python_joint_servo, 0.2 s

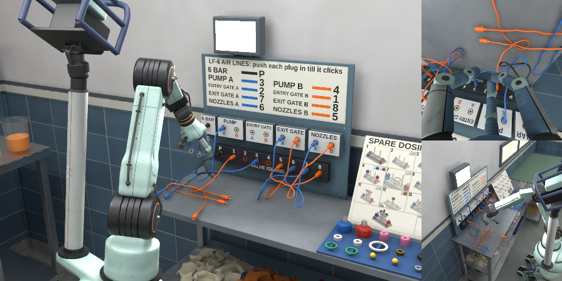R joints -37 15 98 -37 49 -14, 478 250 1037, 43 -13 -90, 31 95 0, 16, tips 0 -32 147, 7 3 146, -8 4 147. Torso joints 230. Base. Camera -728 -995 1677, 67 67 -32, 70 -71 -3
arm.servo_j([-0.654, 0.255, 1.708, -0.641, 0.859, -0.243])
arm.gripper.move(0.016)
arm.move_thumb(0.000, -0.032, 0.147)
arm.move_index(0.007, 0.003, 0.146)
arm.move_middle(-0.008, 0.004, 0.147)
torso.move(0.230)
base.move(0.000, 0.000, 0.000)

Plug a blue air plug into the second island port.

arm.servo_j([-0.706, 0.311, 1.615, -0.562, 1.061, 0.040])
arm.gripper.move(0.015)
arm.move_thumb(0.000, -0.032, 0.146)
arm.move_index(0.005, 0.003, 0.146)
arm.move_middle(-0.007, 0.004, 0.146)
